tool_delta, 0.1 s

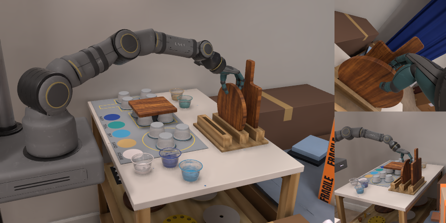R 249 427 1248, 20 98 7, 92 -21 34, 38, tips 12 14 104, 20 65 105, 5 64 105. Base. Camera 616, 0 38 92, 100 0 0

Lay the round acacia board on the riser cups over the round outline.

R500494526500500500501t500500500i500500500m500500500 B500500500
